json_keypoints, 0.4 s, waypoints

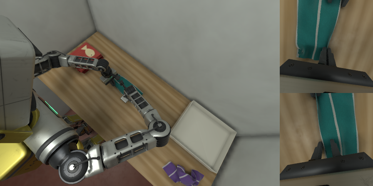R 421 -98 797, 8 20 -98, 100 -1 8, 27. L 425 45 797, 2 -23 -97, -100 5 -3, 3. Base. Camera 216 -298 1653, 31 17 -94, 64 -77 8
{"right": {"points": [410.9, -121.8, 913.8, 397.2, -97.9, 794.7, 443.9, -98.2, 798.5]}, "left": {"points": [423.3, 72.8, 913.3, 413.8, 45.7, 796.3, 436.9, 44.6, 796.9]}, "base": [0.0, 0.0, 0.000]}

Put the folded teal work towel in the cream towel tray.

{"right": {"points": [412.6, -121.6, 913.6, 405.8, -98.0, 794.5, 444.5, -98.2, 798.6]}, "left": {"points": [423.1, 72.9, 910.4, 412.5, 45.9, 793.3, 436.9, 44.7, 793.9]}}
